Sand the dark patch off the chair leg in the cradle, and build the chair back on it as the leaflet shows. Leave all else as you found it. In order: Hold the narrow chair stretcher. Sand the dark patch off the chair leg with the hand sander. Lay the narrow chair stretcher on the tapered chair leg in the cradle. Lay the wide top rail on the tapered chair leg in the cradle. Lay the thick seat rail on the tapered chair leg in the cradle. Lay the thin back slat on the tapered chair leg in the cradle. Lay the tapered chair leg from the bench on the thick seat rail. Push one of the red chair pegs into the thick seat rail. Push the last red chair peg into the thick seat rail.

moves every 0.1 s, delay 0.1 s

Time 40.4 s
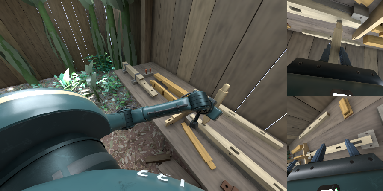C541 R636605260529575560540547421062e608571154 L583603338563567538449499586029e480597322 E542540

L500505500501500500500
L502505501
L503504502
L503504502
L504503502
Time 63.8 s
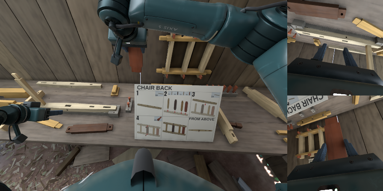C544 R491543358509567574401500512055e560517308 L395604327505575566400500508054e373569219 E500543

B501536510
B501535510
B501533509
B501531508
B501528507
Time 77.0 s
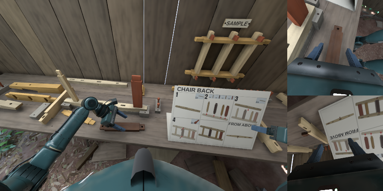C544 R627604306516575564403501524080e587613225 L476638332567574500500500400074e413606262 E500543

L504517501
L503513500
L502508499
hold
hold
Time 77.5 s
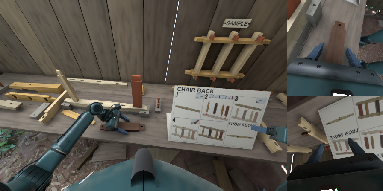C544 R627604306516575564403501524080e587613225 L478644332567574500500500400074e414608261 E500543

L500500500500500501460
L500500500500500501460
L500499501500500500460
L499500501500500500460
L499500500500500500460
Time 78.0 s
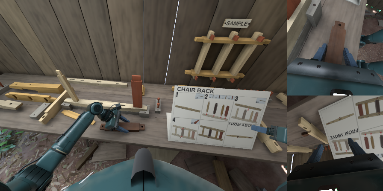C544 R627604306516575564403501524080e587613225 L478643332567575500500500400050e414608262 E500543

L500500500501500500490
L500500500500500500490
L500500500500500500490
hold
hold
hold
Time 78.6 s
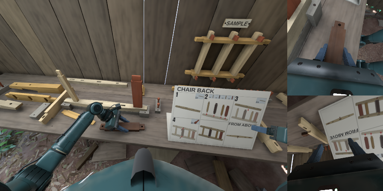C544 R627604306516575564403501524080e587613225 L477643332567575500500500400047e414608262 E500543

hold
L500486500
L500469500
L500452501501500500500
L498443502502501501500
L494441505509505504500
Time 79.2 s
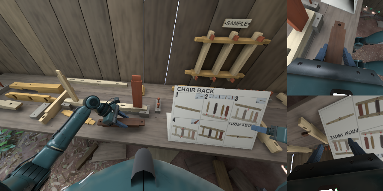C544 R627604306516575564403501524080e587613225 L477625332566575501499502400047e412604265 E500543

L490447507517510507500
L487453509523514509500
L485458511525516511500
L484459512526517513500
L484460512524516514500
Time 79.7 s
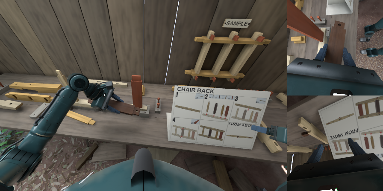C544 R627604306516575564403501524080e587613225 L471602336555582516475535410047e406596272 E500543

L483462513524516515500
L480467515524517515500
L474478519523517516500
L467487523522516518500
L463495525521516520500
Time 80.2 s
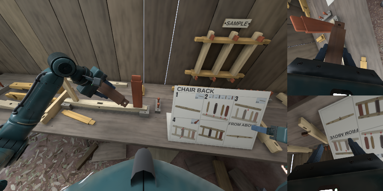C544 R627604306516575564403501524080e587613225 L457586346537584541434554448047e396583278 E500543

L462498526521516520500
L462501526520516521500
L463505524519516523500
L467514522518515524500
L472522518517514524500
